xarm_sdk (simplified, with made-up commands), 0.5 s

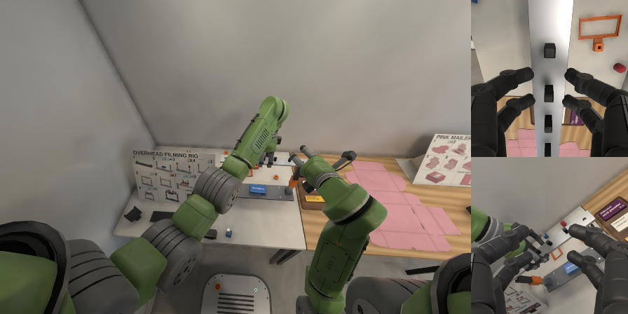R 458 -198 1254, 87 -1 -50, -33 -77 -55, 45, tips 19 -31 147, 18 30 146, -18 30 146, -18 -30 146. L 575 -91 1098, -1 -1 -100, 100 -1 -1, 34, tips 19 24 146, 18 -26 145, -18 -25 146, -18 24 145. Base. Camera 110 4 1671, 63 4 -77, 7 -100 0
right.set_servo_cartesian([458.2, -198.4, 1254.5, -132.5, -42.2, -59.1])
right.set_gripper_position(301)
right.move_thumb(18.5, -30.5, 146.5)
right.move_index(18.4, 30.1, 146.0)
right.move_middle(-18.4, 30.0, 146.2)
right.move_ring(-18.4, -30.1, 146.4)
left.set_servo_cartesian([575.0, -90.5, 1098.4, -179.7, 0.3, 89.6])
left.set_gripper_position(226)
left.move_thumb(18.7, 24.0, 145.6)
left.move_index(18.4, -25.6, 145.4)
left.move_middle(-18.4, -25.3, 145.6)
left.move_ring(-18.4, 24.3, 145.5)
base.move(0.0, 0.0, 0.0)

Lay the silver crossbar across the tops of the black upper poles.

right.set_servo_cartesian([458.4, -198.6, 1254.4, -132.6, -42.3, -59.0])
right.set_gripper_position(299)
right.move_thumb(18.5, -30.1, 146.5)
right.move_index(18.4, 30.2, 146.0)
right.move_middle(-18.4, 30.1, 146.1)
right.move_ring(-18.4, -30.2, 146.4)
left.set_servo_cartesian([574.4, -91.6, 1083.4, -180.1, 0.2, 89.6])
left.set_gripper_position(126)
left.move_thumb(18.6, 1.2, 136.2)
left.move_index(18.4, 7.7, 130.9)
left.move_middle(-18.4, 8.9, 131.0)
left.move_ring(-18.4, -8.7, 130.9)
base.move(-0.1, -0.1, 0.0)
